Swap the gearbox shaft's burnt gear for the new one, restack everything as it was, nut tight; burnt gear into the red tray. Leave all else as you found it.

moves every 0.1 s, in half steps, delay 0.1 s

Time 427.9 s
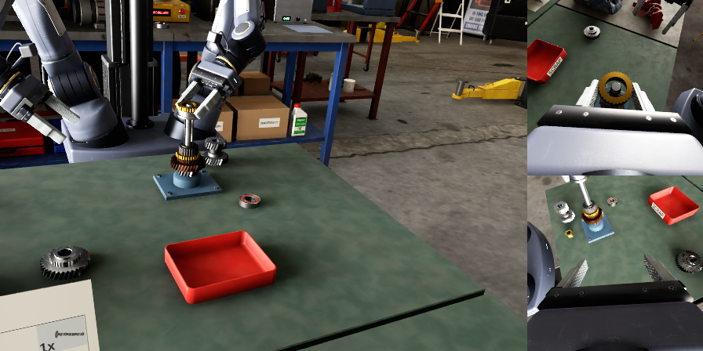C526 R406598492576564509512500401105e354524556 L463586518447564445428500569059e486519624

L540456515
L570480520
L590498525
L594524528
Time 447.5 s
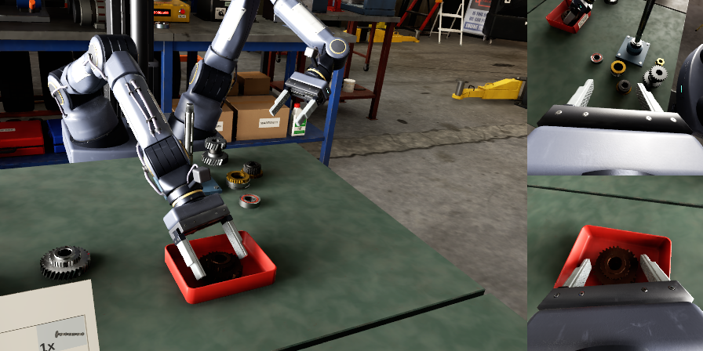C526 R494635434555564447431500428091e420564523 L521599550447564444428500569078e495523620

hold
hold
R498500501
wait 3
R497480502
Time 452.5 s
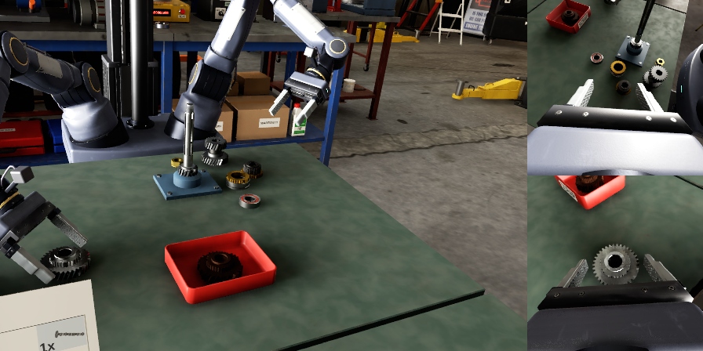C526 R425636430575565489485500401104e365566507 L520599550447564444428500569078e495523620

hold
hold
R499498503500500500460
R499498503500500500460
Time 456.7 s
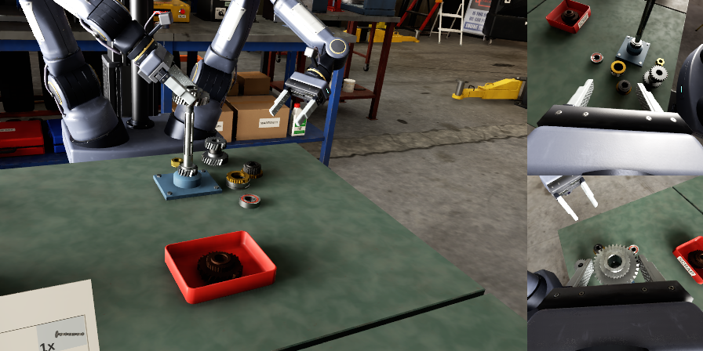C526 R466581520576565508511500401083e360522558 L520599550447564444428500569078e495523620

hold
R497496502499500498500
R497498502
R496508500
R497522499
R497536499
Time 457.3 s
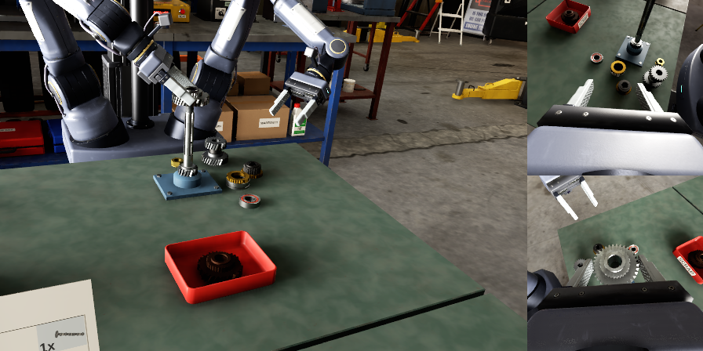C526 R466583520576564508511500401083e360522557 L520599550447564444428500569078e495523620

R497542502
R497548502
R497558502
R498566501
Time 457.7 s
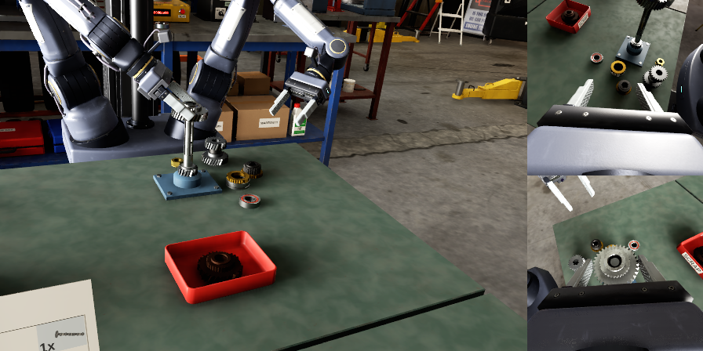C526 R466594520576564508511500401083e362523553 L520599550447564444428500569078e495523620

R498574501
R498574501
R497574502e510528446
R497564502
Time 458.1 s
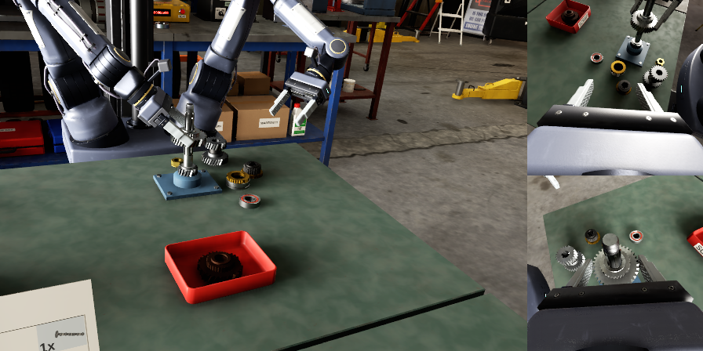C526 R466610520576564508511500401083e365527543 L520599550447564444428500569078e495523620

R497554502
R497536502
R497522502
R497508502
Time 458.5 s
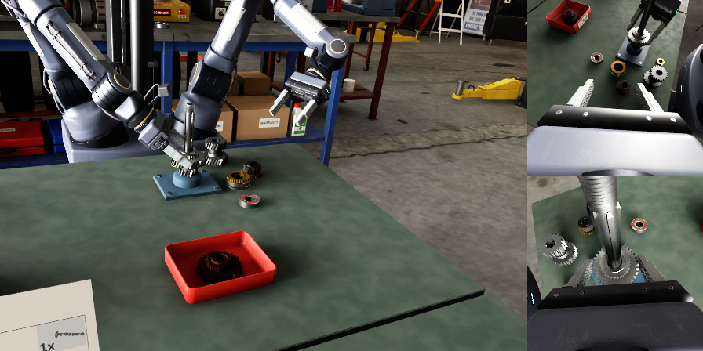C526 R466621520576564508511500401083e366532536 L520599550447564444428500569078e495523620

hold
hold
R498498501500498500522
hold
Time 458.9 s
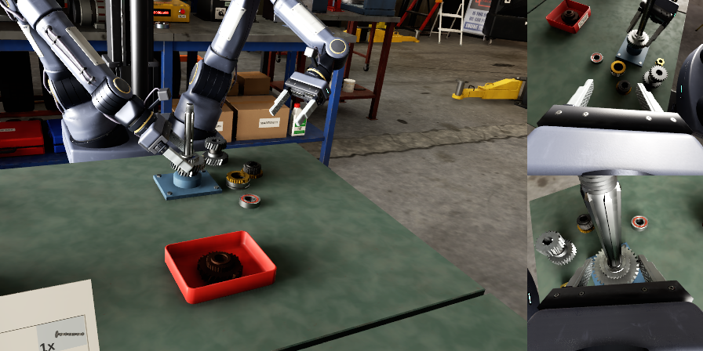C526 R466622520576564508511500401083e366532535 L520599550447564444428500569078e495523620

hold
hold
hold
hold
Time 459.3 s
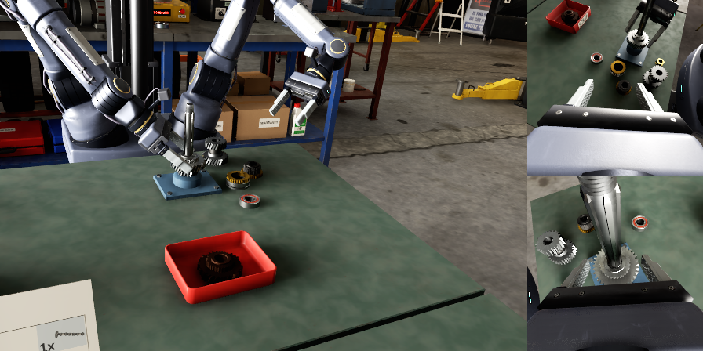C526 R466622520576564509512500401105e366532535 L520599550447564444428500569078e495523620

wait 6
R498500501
hold
hold
hold
R481488500 L488512500
R460478497 L475528497
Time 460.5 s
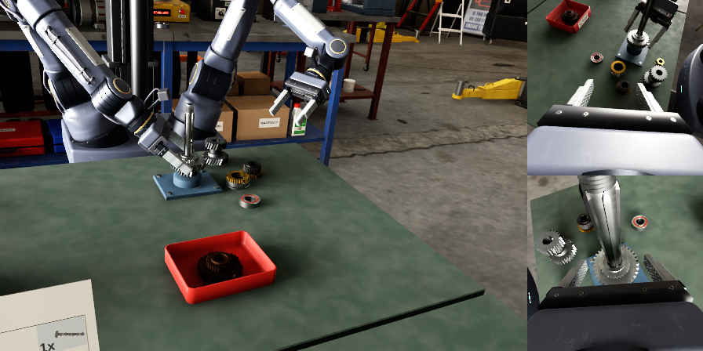C526 R466622520576564509511500401105e366532535 L520599550447564444428500569078e495523620

R436466489 L459546495
R418458479 L448564493
R404456469 L444574491
R403462460500500500500 L451572494
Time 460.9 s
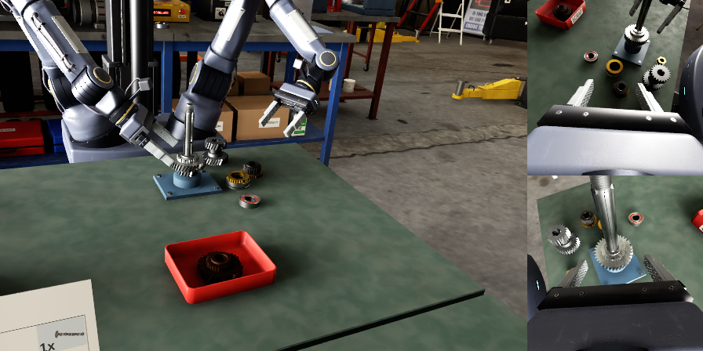C526 R451614517576564509511500401105e356526548 L511612548447564444428500569078e495523617

R404466454 L462566496
R406466453 L475558497
R404466450 L487536499
R403466448 L496516500
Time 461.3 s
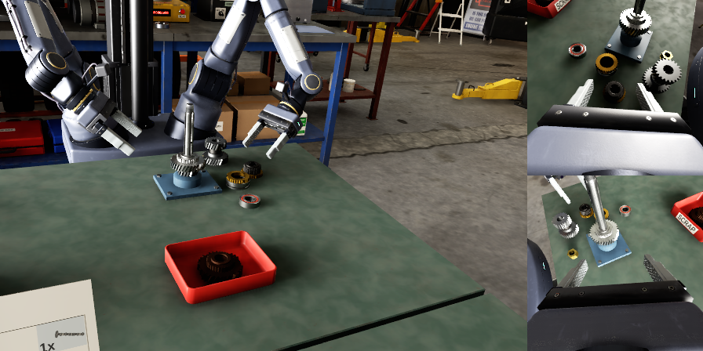C526 R431607507576564508511500401105e351524556 L504625547447564445428500569078e498526610

R405468449
R410470453
R429478463
R449484473
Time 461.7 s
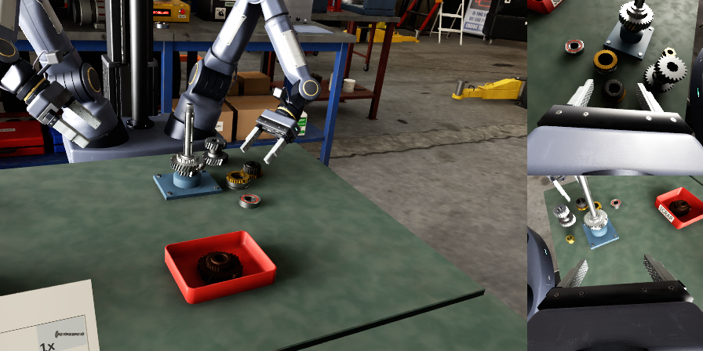C526 R411601496576564508511500401105e349525557 L504626547447564444428500569078e498526609

R477492486 L499498503
R493496497
hold
hold
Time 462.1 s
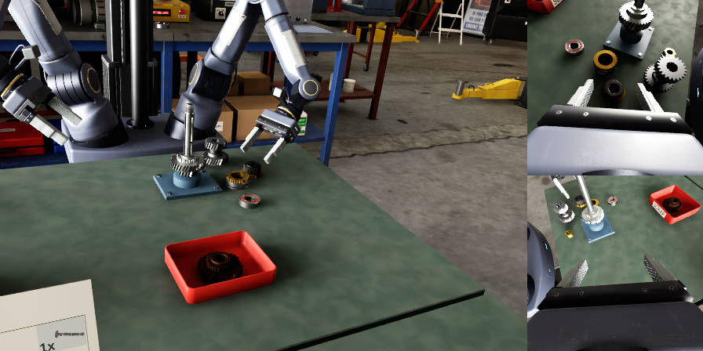C526 R407599493576564509511500401105e349525557 L504626547447564444428500569078e498526609

L495508496
L490520492
L489536490
L491544494
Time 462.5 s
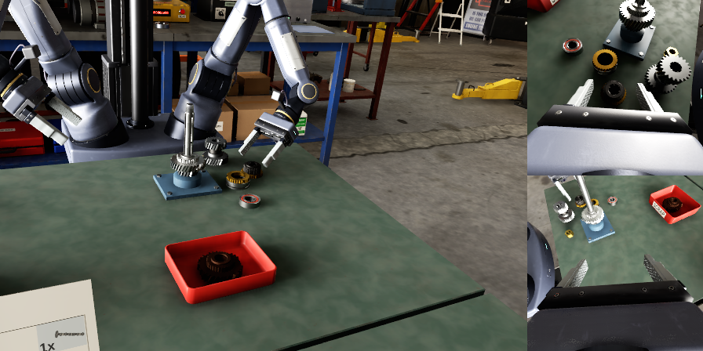C526 R407599493576564509511500401105e349525557 L502630545447564444428500569078e499528606

L496540498
L498524501e507514474
L499510503
hold
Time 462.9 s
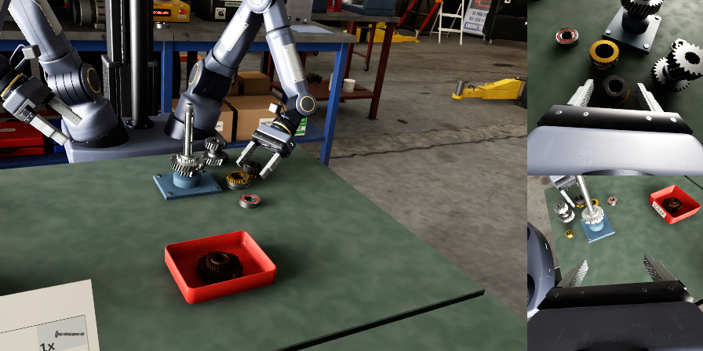C526 R407599493576564509511500401105e349525557 L502637545447564445428500569078e501531600

hold
L500498500500500500460
L500498500500500500460
L498500501500500500460
hold
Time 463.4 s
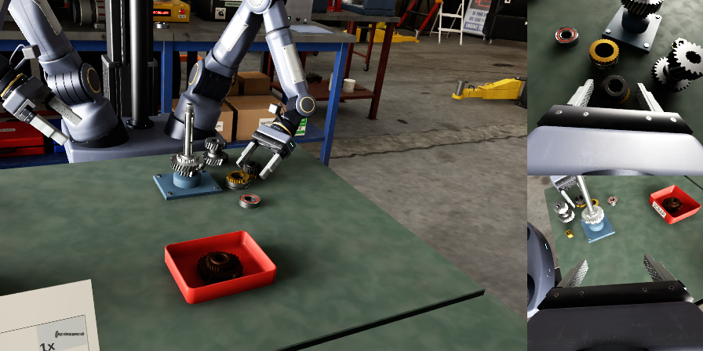C526 R407599493576564509511500401105e349525557 L502637545447564445428500569078e502531600

L499498503500500500460
L501498502500500500460
L501498502500500500490
L500498500500500500490
L498498501500500500490
